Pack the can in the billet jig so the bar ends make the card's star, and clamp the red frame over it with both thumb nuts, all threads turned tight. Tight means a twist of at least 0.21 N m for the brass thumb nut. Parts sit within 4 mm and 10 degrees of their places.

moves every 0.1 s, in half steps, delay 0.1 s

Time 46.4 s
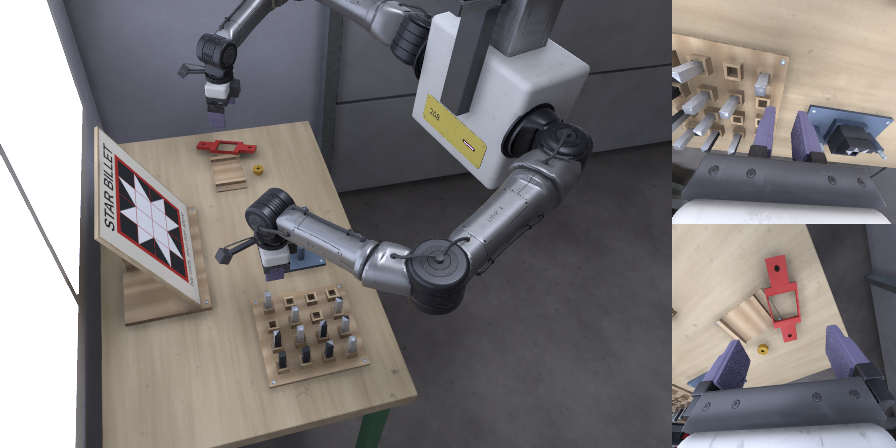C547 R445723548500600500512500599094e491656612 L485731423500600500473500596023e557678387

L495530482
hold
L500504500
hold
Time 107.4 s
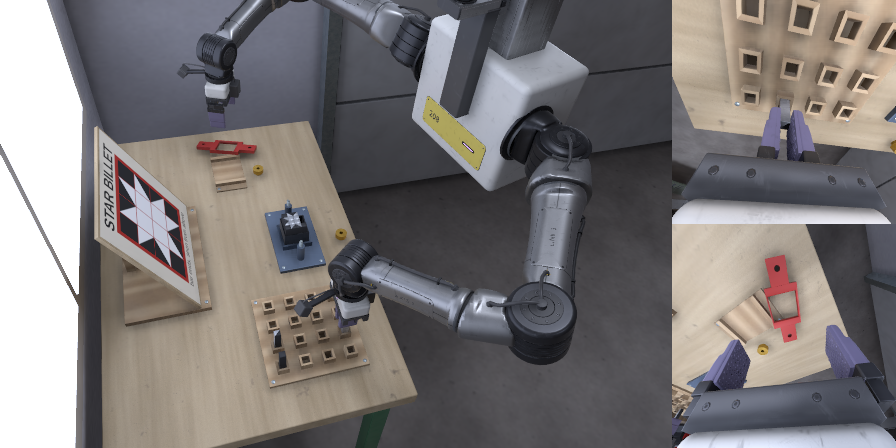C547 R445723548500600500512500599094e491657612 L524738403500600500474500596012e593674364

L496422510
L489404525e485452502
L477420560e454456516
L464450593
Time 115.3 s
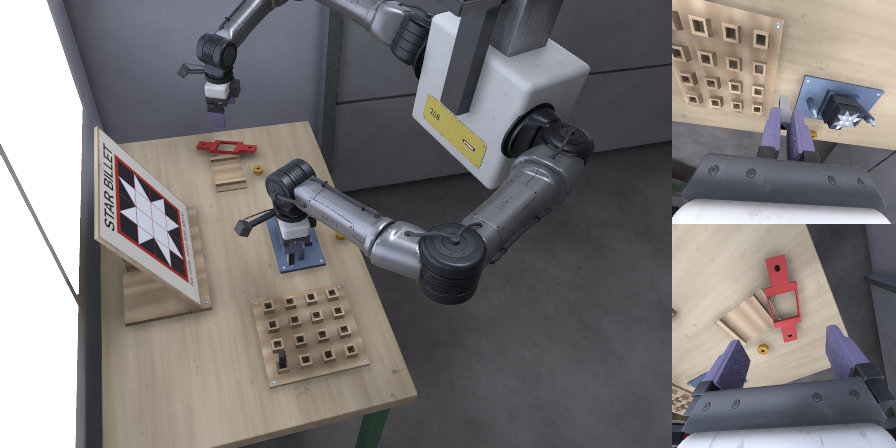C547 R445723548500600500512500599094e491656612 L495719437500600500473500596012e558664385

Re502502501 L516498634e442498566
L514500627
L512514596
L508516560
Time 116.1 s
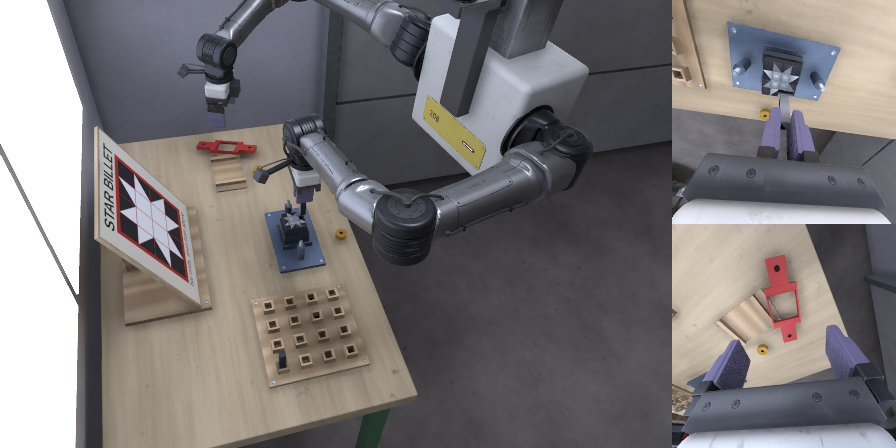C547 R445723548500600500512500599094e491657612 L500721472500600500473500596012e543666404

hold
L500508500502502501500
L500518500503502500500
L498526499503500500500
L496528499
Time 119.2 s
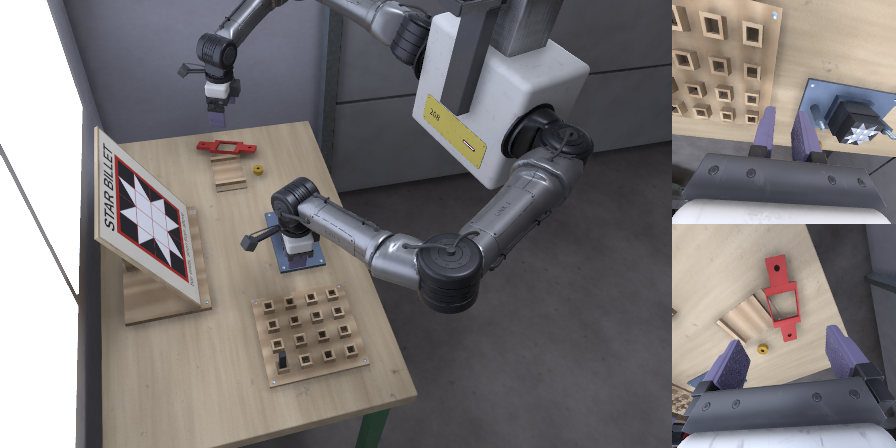C547 R445723548500600500512500599094e491657612 L496731427500600501473499596023e564670380

L492498363
L491500365
L491502365
L491506373e515500489
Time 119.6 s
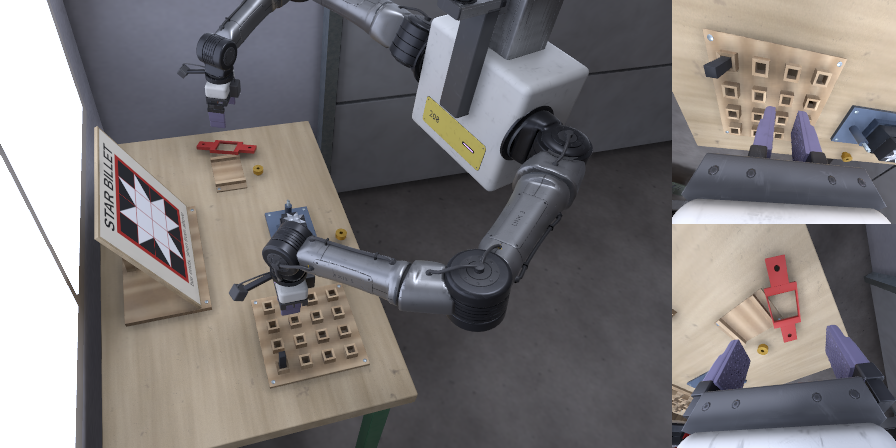C547 R445723548500600500512500599094e491657613 L494731399500600501473499596023e572671374

L494522410497500500500
L495534451
L499530483
hold
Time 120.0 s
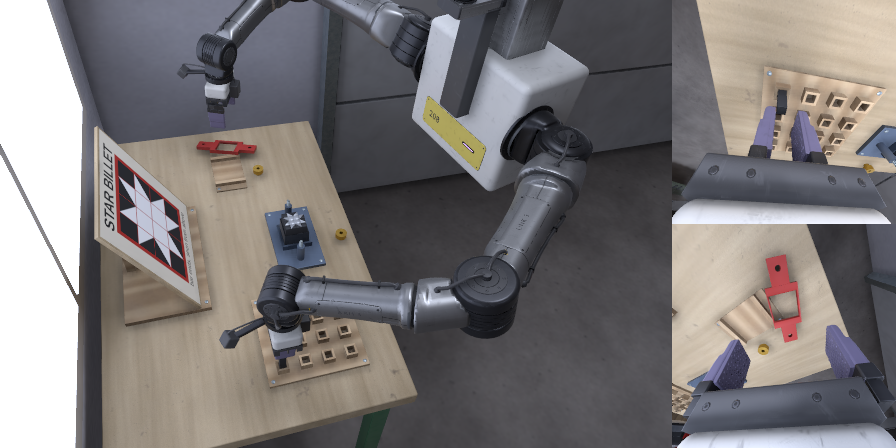C547 R445723548500600500512500599094e491657612 L493735382500600500473500596023e573673374

hold
hold
hold
hold
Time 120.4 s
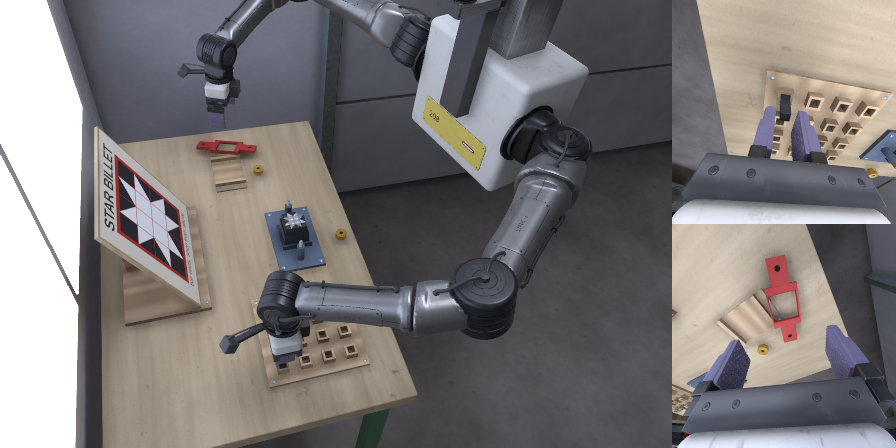C547 R445723548500600500512500599094e491657612 L493736382500600500473500596023e573673374

L500500503
hold
L499500502
hold
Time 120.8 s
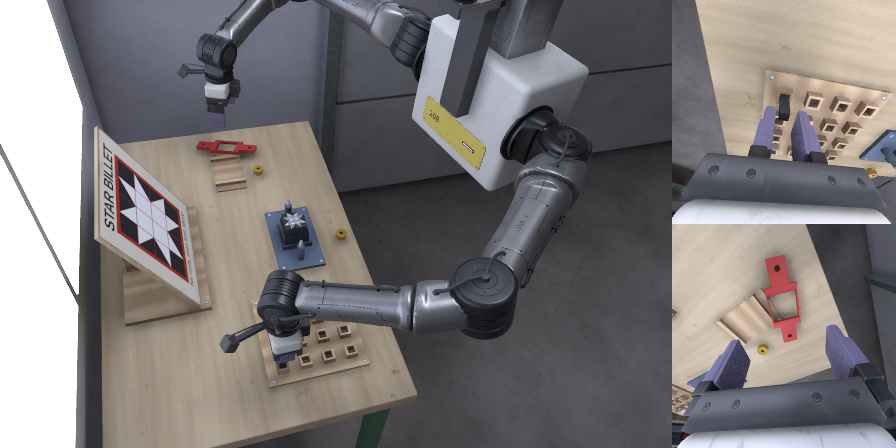C547 R445723548500600500512500599094e491657612 L493736382500600500473500596023e573673374

hold
L500510500
L499520502
L499520502
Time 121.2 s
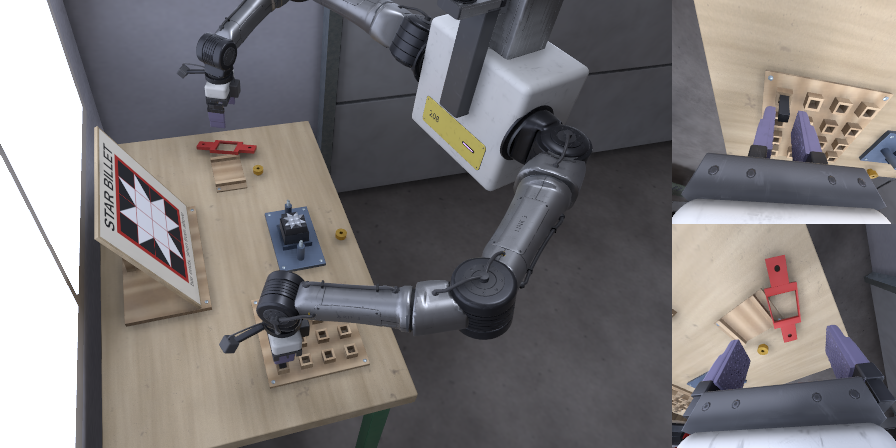C547 R445723548500600500512500599094e491657612 L493738382500600500473500596023e572674374

L499512502500500500486
L500506500
hold
hold
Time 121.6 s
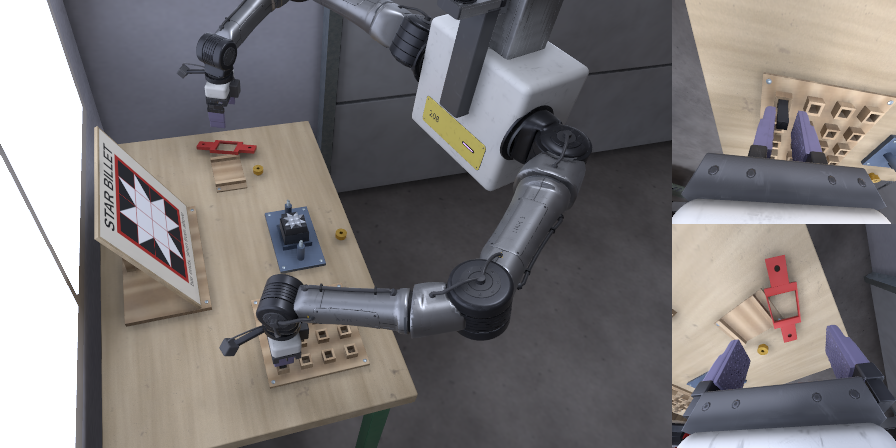C547 R445723548500600500512500599094e491657612 L493740382500600500473500596017e572675374

hold
hold
L500496500
L500474500
L500446503
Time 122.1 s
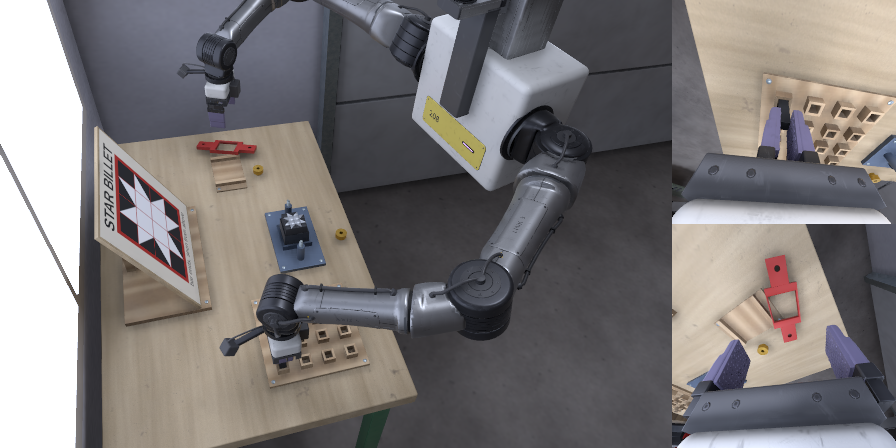C547 R445723548500600500512500599094e491657612 L493739383500600500473500596012e572674374

L501412517
L503398540e502446494
L502420579e490454505
L505460613e481470513
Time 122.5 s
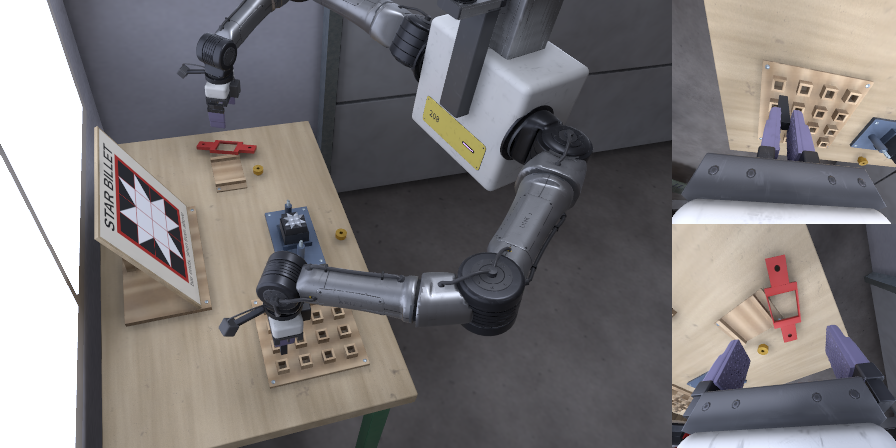C547 R445723548500600500512500599094e491657612 L493724386500600500473500596012e573667373

L508490637501500498500
L510496641
L506498638
L506500638
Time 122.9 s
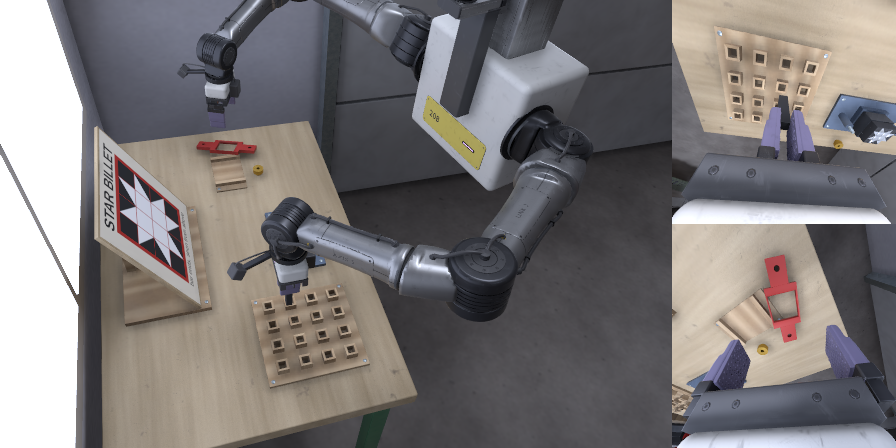C547 R445723548500600500512500599094e491657612 L495719415500600500473500596012e566663378

L508500640e442498548
Re500500500 L509502638e440494554
L508500637e438496562
L508502637e438504568
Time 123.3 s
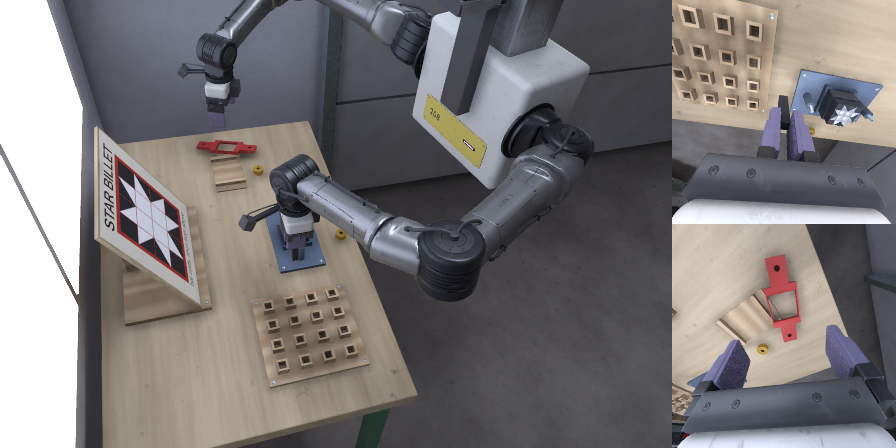C547 R445723548500600500512500599094e491656612 L496718440500600500473500596012e557663386

L508496637e439496576
Re502500501 L506502627
L505510595
L503516561
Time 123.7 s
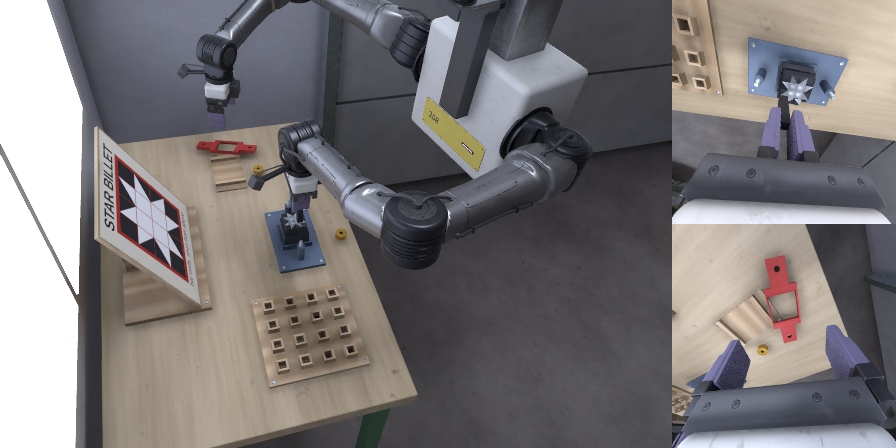C547 R445723548500600500512500599094e491656612 L498719470500600500473500596012e542662404

L502518525
hold
hold
hold
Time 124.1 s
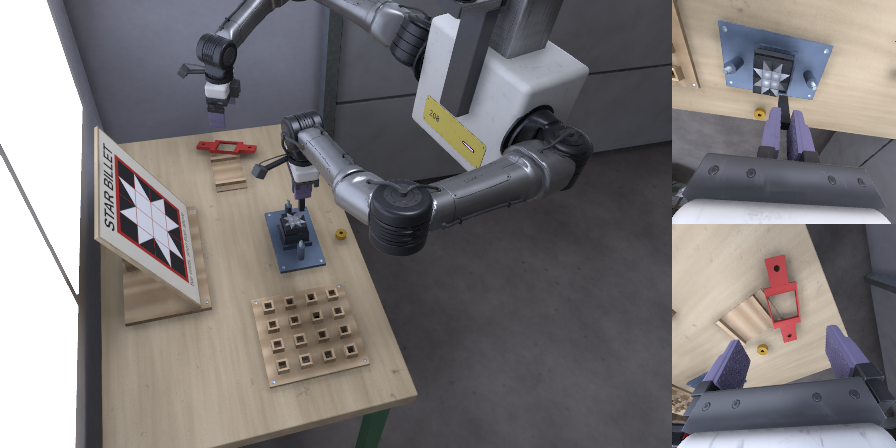C547 R445723548500600500512500599094e491656612 L499721476500600500473500596012e541664407

hold
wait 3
L500500497
hold
hold
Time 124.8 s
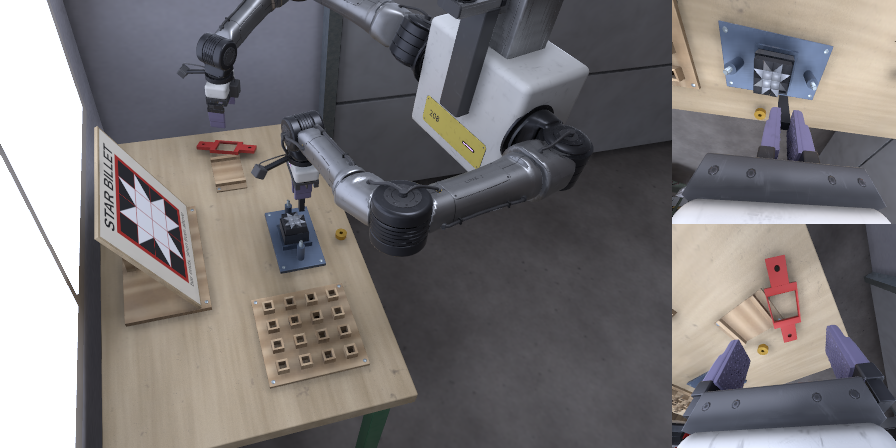C547 R445723548500600500512500599094e491656612 L499721475500600500473500596012e541664406

hold
L500508500
L498518499502500501500
L497524497
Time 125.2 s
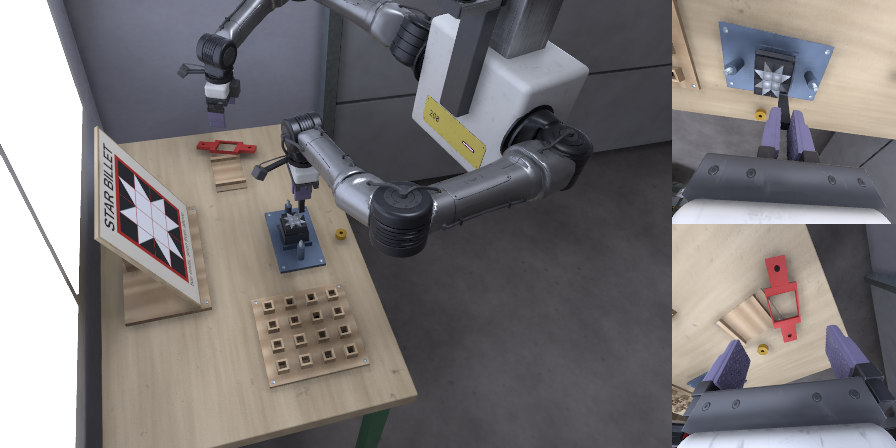C547 R445723548500600500512500599094e491656612 L499723475500600500473500596012e541665406

L497526495
L497530495
L500532497
L500536500
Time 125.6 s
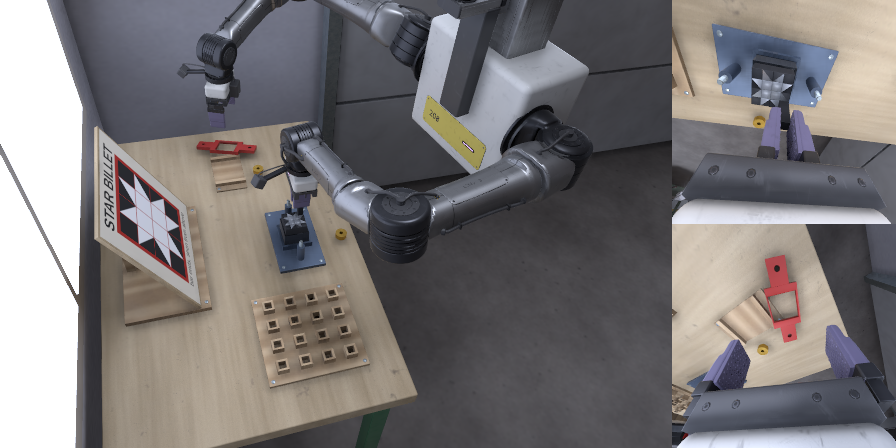C547 R445723548500600500512500599094e491656612 L498729474500600501473499596012e541669406

L500536500
L500530500
L498520499
L498510499
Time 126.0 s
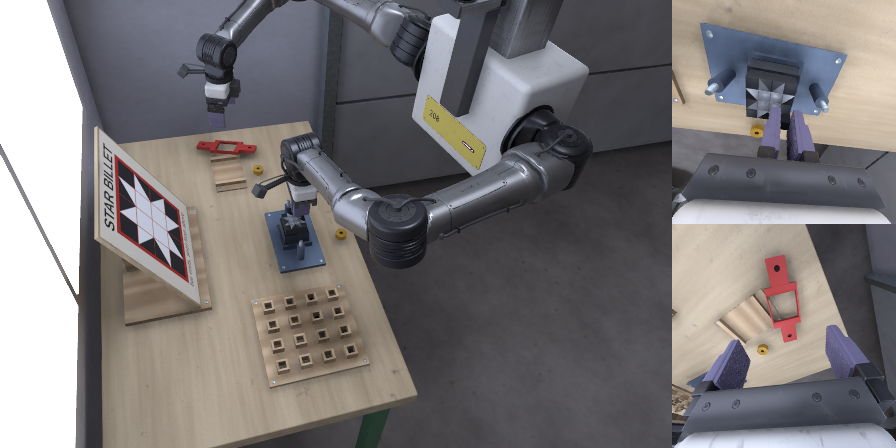C547 R445723548500600500512500599094e491656612 L498735474500600501473499596012e541673406

hold
hold
L500500500500500500511
hold
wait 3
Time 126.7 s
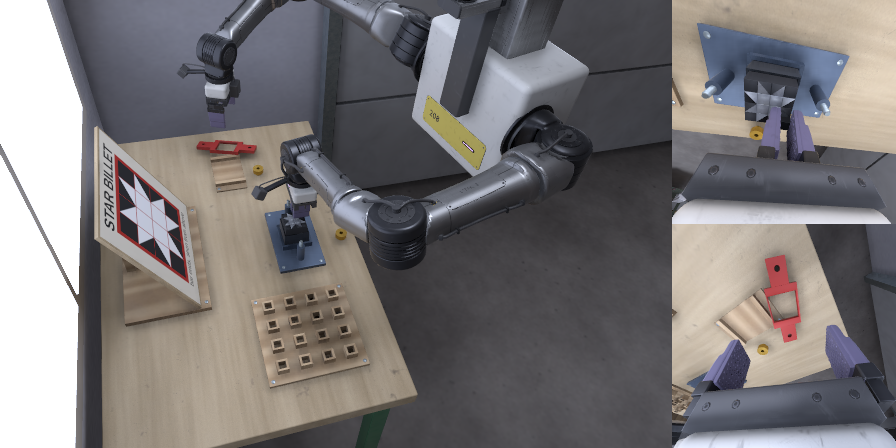C547 R445723548500600500512500599094e491656612 L498736474500600501473499596014e541673407

hold
R500504500498500499478 L500496500
R503524500491500498500 L501476498
R504548501486500495500e508534515 L502450494500500500540
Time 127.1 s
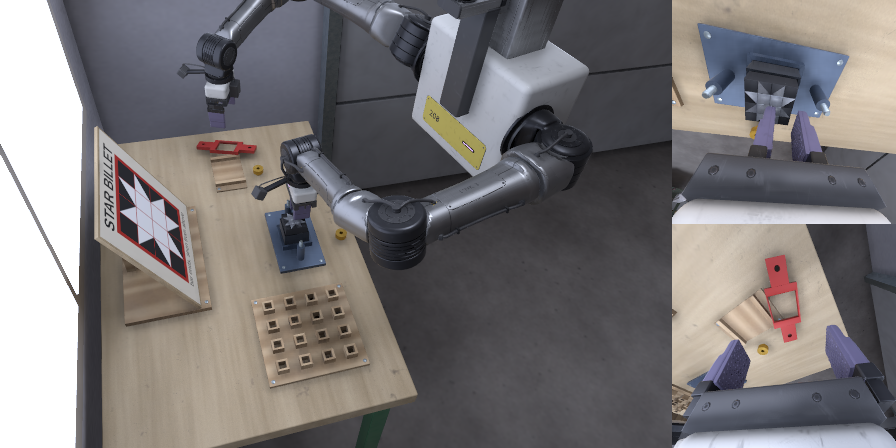C547 R445724548500600499512501599094e491657613 L498735474500600501473499596023e541672406

R507580504477502493500e511540518 L514422478500500500540
R509600505470502492500 L530408454500500500540
R509590502473502495500 L550428424500500500540
R506566502483502495500 L564460402498500499540
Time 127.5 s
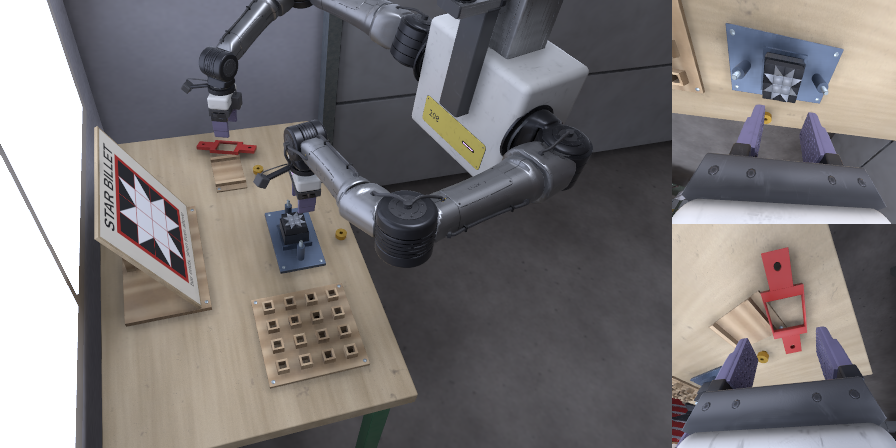C547 R446740549505598482513517598072e493665615 L502719468499600501473499596055e548663397

R503534500 L573486392500500497535e588486402
R502512501497500500500 L575494387e599490405
Re502500501 L575500387e608494413
L577504387498500499500e616496418
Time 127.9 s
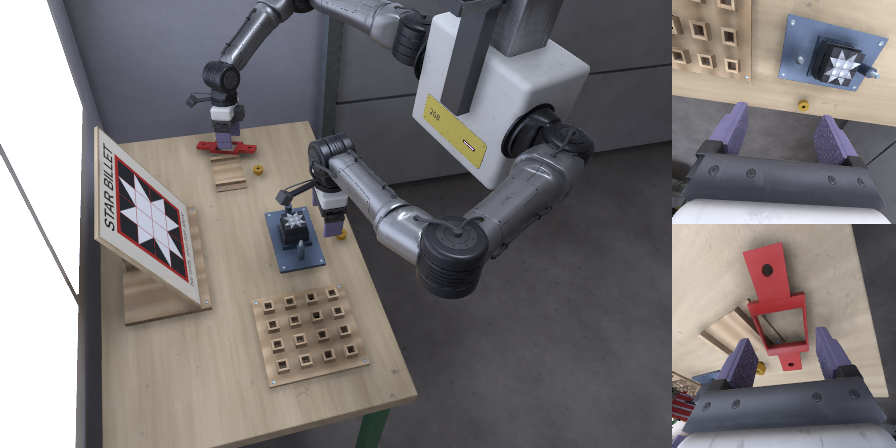C547 R447746549506597477514523596072e493665615 L516716446499600501473499596091e567660377

L577502387
L575498387
L573504389
L571504397
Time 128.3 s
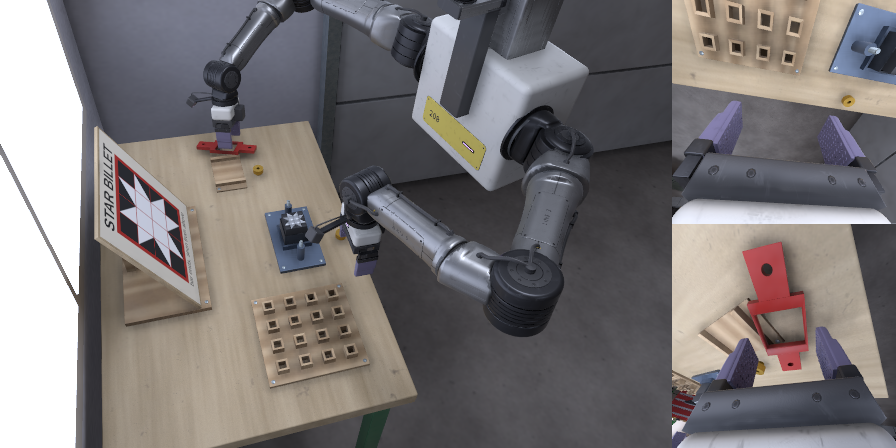C547 R447747549506597476514523596072e493666615 L532716423499600501473499596094e593661364

R500500500 L554508423
L533514450
L513512476e525500495
Re500506503 L504506493
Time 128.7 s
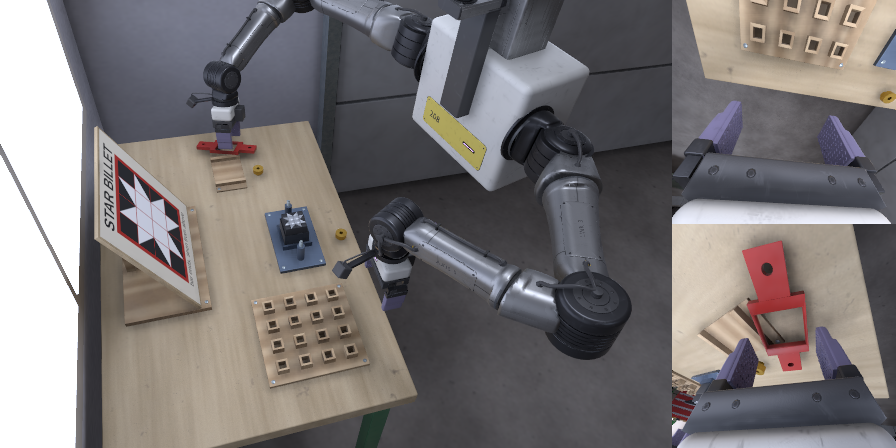C547 R447747549506597477514522596072e492665615 L542718408500600501473499596094e607663360

hold
hold
hold
hold
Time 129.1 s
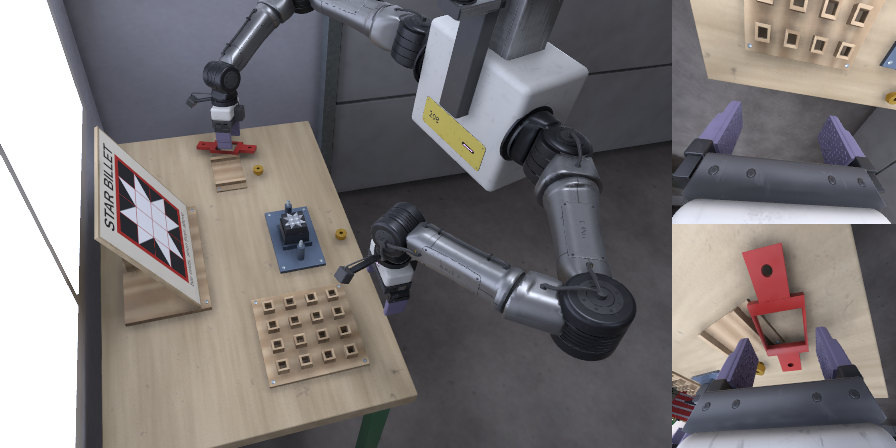C547 R447747549506597477514522597072e493666615 L542718408500600500473500596094e608663360

R491510498502500501500
R487520497503498503500
R490526494
R497524495502500501500
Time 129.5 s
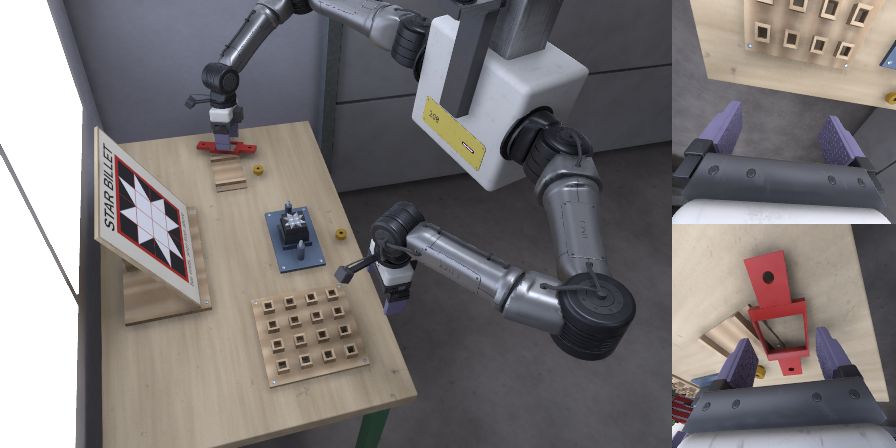C547 R445749548505597478513521597072e491667613 L542718408500600500473500596094e607663360

R500516497
hold
hold
R500498500500500500460
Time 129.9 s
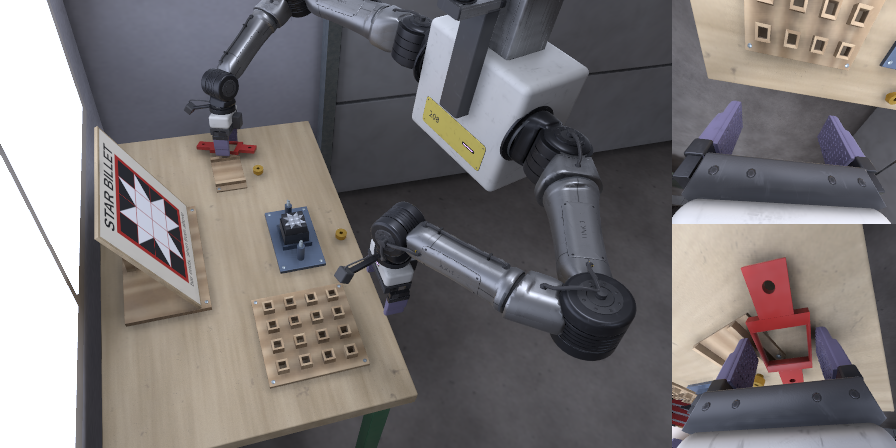C547 R445752548505597478513521597072e490667612 L542718408500600500473500596094e607663360

R500500500500500500460
R500500500500500500460
R500500500500500500460
R500500500500500500460
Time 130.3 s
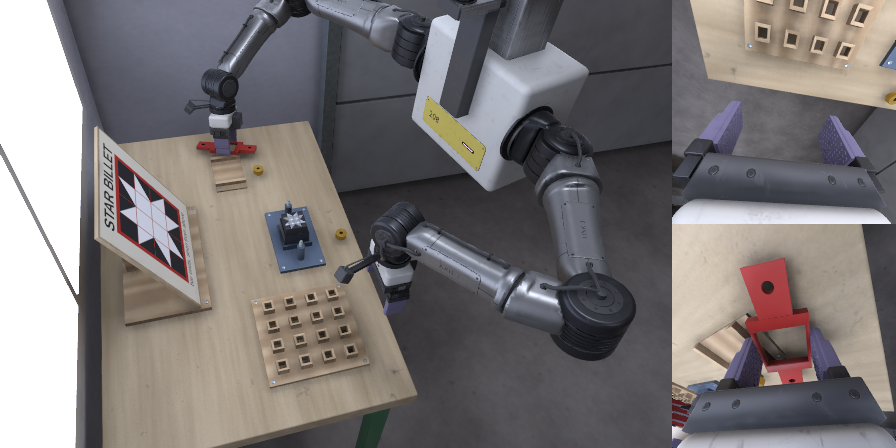C547 R445752548505597478513521597059e490667612 L542718408500600500473500596094e607663360

R500500500500500500490
R500500500500500500490
R500500500500500500490
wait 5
R500478500
R503452497500498500500
R508418485500490500500
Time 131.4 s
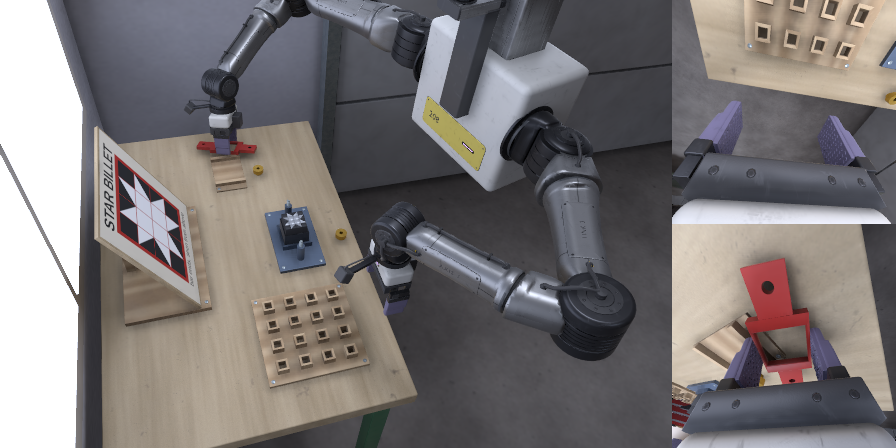C547 R445749548505598478513521597059e491667613 L542718408500600500473500596094e607663360

R517402472503478500500
R534410442504460501500e489472485
R553436418506442502500e472472462
R564464402506430505500e458476439
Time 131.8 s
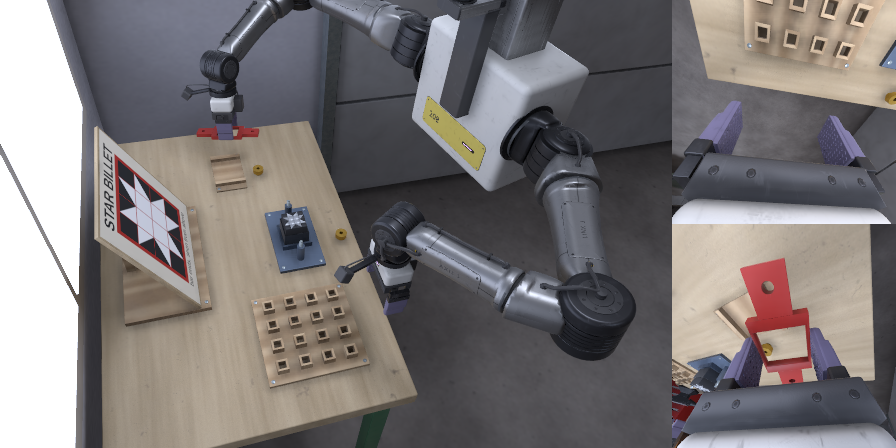C547 R449734542507598481498519598059e492663613 L542718408500600500473500596094e607662360

R567486399506426505500e454476428
R568496398506426505500
R567498396506426505500
R565498395505426507500
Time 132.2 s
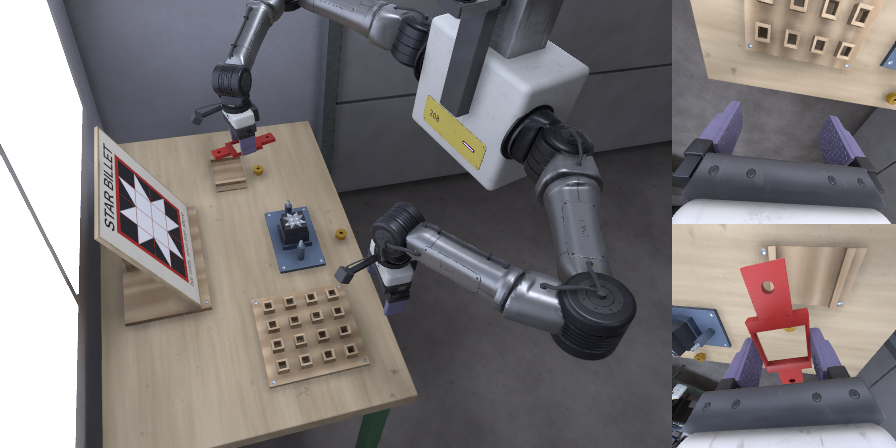C547 R464729519511599492443513581059e480658594 L542718408500600500473500596094e607662360

R565498395502426507500e462484392
R567498396501426508500e467486389
R567496396501426508500e474488384
R565498395499426507500e481492382
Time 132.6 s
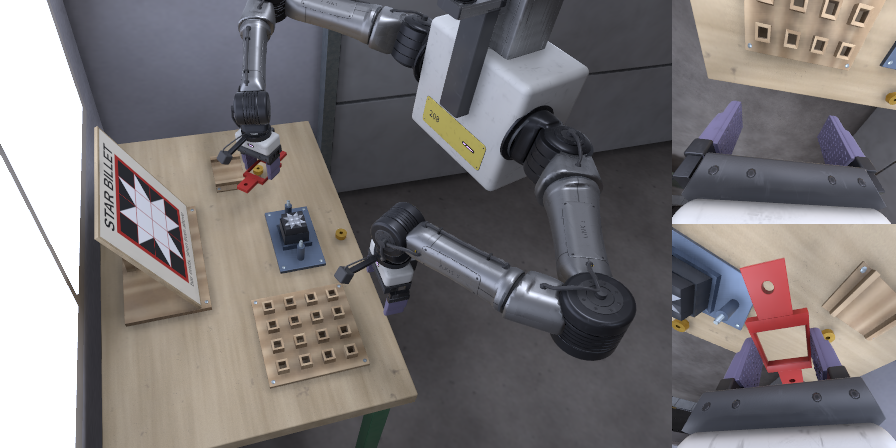C547 R476729500508600499412508547059e474656577 L542718408500600500473500596094e607662360

R564500396499426507500e489494382
R564498399496430507500e498494384
R559502405496434507500e504496392
R541514432496452505500
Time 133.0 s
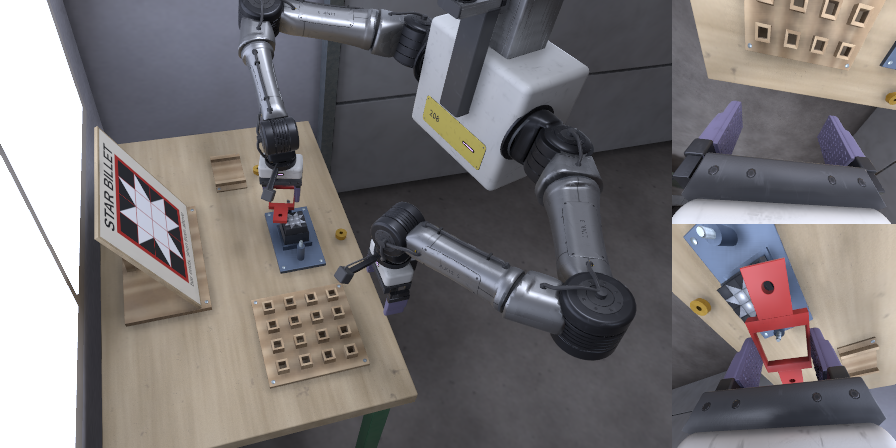C547 R491730476502600501400502490059e471654547 L542718408500600500473500596094e607662360

R522526463497474503500
R506520490
R501508498500498500500 L499500502
hold
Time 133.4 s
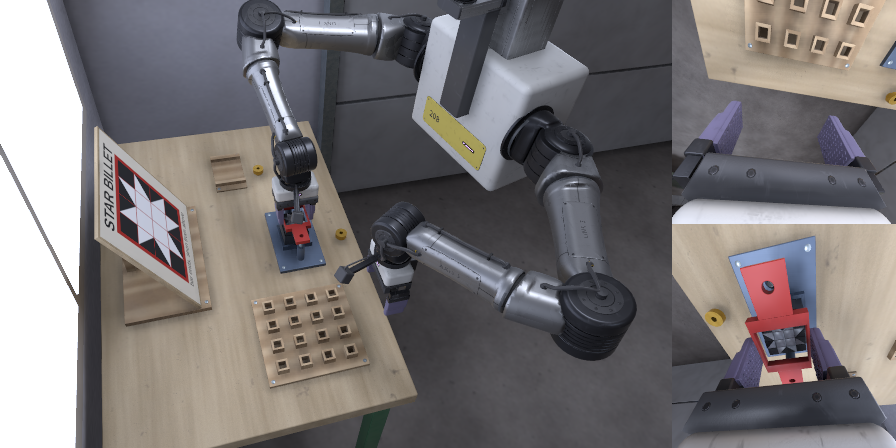C547 R495734469500600500404500473059e472657541 L542718408500600500473500596094e607662360

hold
hold
hold
hold
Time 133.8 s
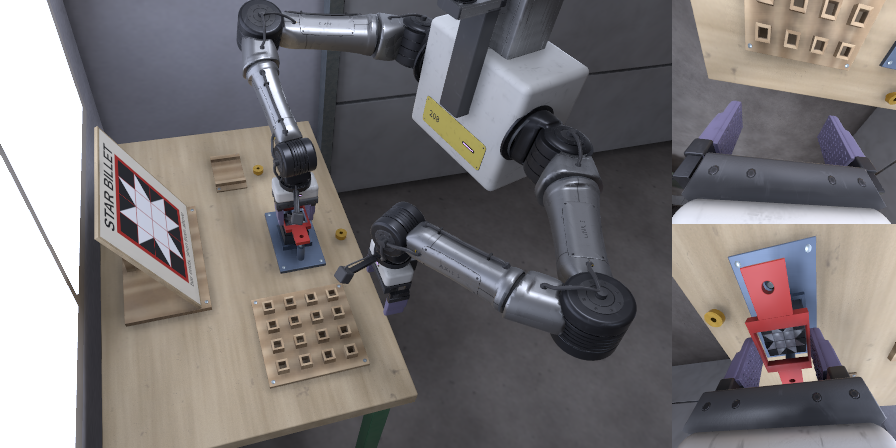C547 R495734469500600500404500473059e472657541 L542718408500600500473500596094e607662360

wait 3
R500502500
R500506500
R500510500
R498510499
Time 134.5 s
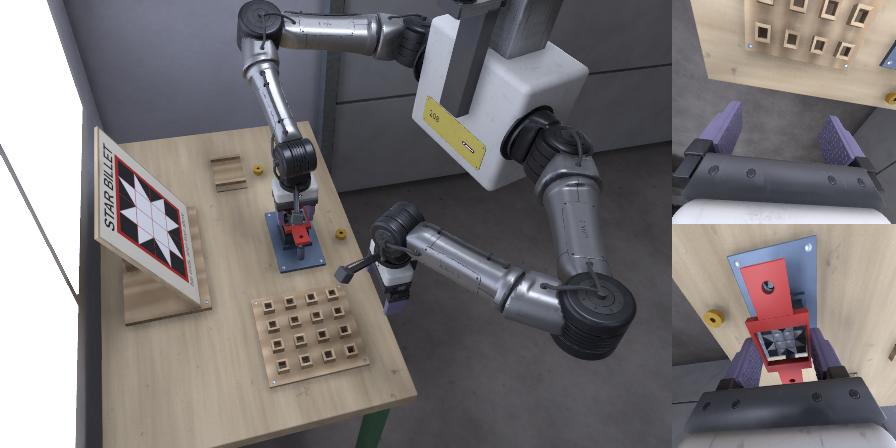C547 R495735469500600500404500473059e472658541 L542718408500600500473500596094e607662360

R498510499
R500508500
R500510500
R500512500500500500500
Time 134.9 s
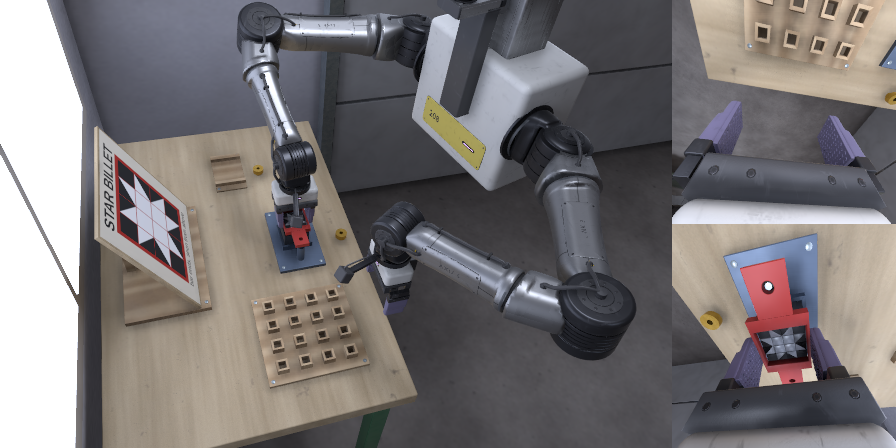C547 R495737469500600500404500473059e472659540 L542718408500600500473500596094e607662360

R498510499
R498508499
R500508500
R501510498
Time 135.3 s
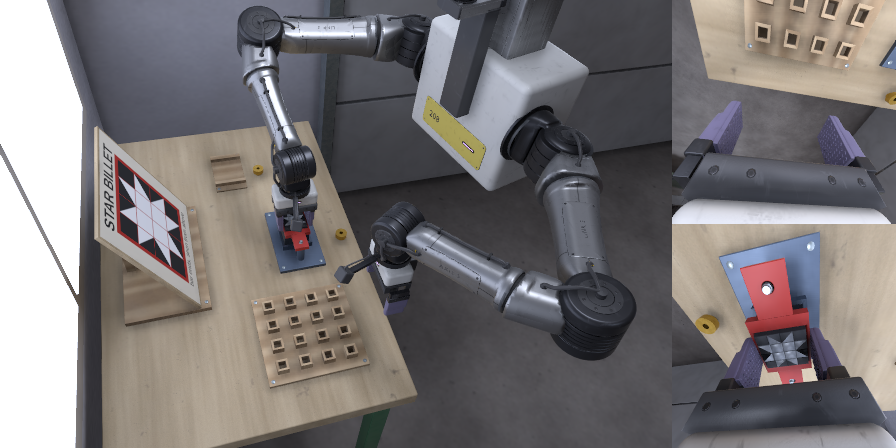C547 R495740469500600501404500473059e472661540 L542718408500600500473500596094e607662360

R501508498
hold
hold
R501498498
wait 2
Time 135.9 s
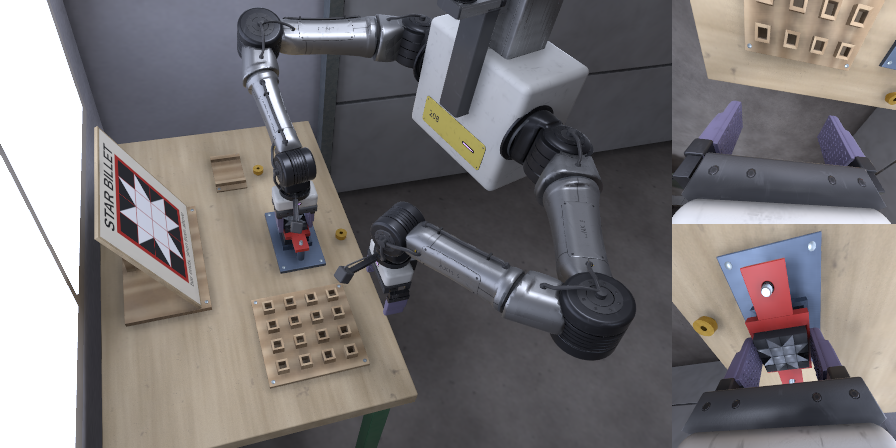C547 R495740469500600501404500473059e472661539 L542718408500600500473500596094e607662360

hold
R500498500
hold
hold
hold
R500498500500500500511
R500500500
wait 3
R500500500
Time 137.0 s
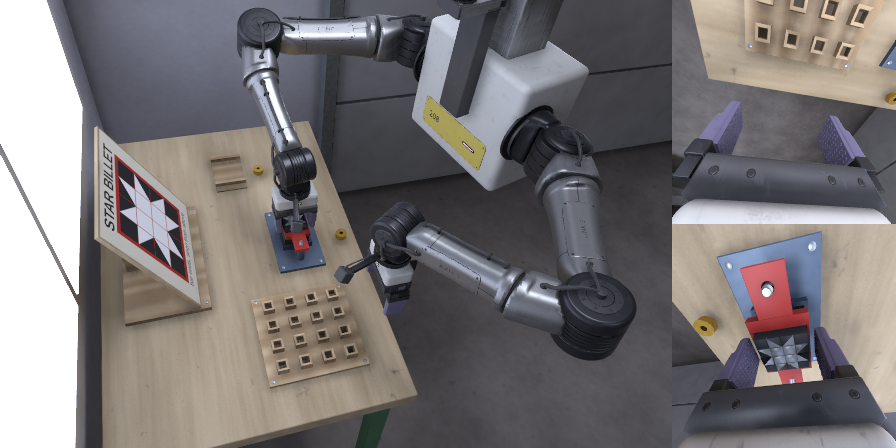C547 R495740469500600501404500473070e472661539 L542718408500600500473500596094e607662360

hold
R500488500
R500470500500500500472
R521460503500490500500
R556460506500472500500
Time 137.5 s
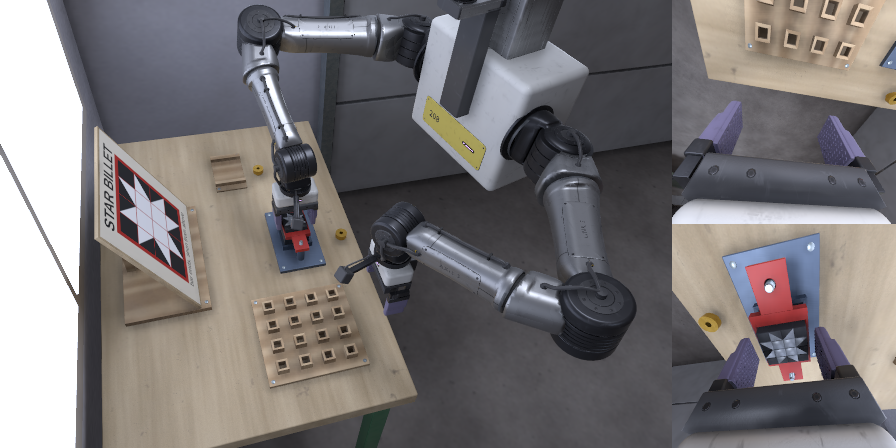C547 R497736469500600500404500471070e472658540 L542718408500600500473500596094e607662360

R590474510500454500500
R610494511500442500500e509490460
R604526511500444500500e509512450
R584558510500456500500e510536445
